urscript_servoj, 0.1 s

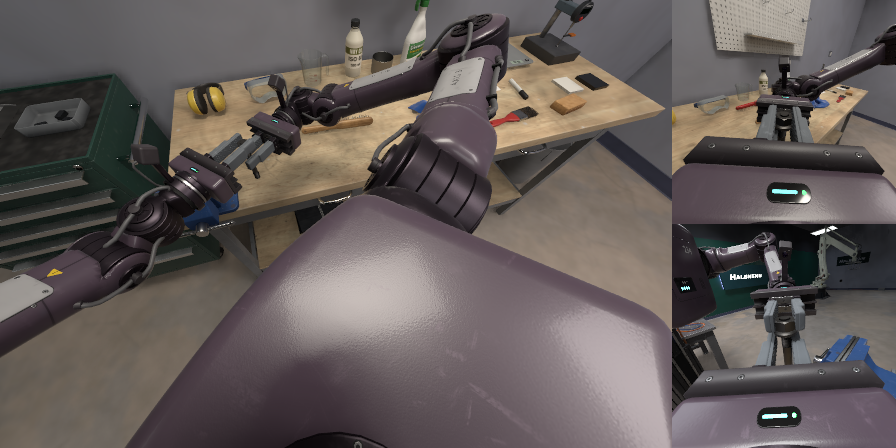R joints 19 93 -47 103 15 78 -105, 413 -276 216, 4 100 0, 100 -4 0, 20. L joints 100 4 -125 93 36 4 -81, 416 -287 249, -4 -100 0, -100 4 0, 21. Torso joints 747. Camera 86 -62 560, 23 -43 -87, -88 -47 0
servoj([0.3280, 1.6273, -0.8284, 1.7916, 0.2562, 1.3528, -1.8283]) # right
rq_move(209) # right
servoj([1.7505, 0.0737, -2.1892, 1.6244, 0.6232, 0.0687, -1.4212]) # left
rq_move(206) # left
set_torso([0.747])

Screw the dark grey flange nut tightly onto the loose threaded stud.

servoj([0.3196, 1.6057, -0.7831, 1.8598, 0.1334, 1.2749, -1.9145]) # right
rq_move(210) # right
servoj([1.7486, 0.0713, -2.1883, 1.6202, 0.6249, 0.0631, -1.4248]) # left
rq_move(255) # left
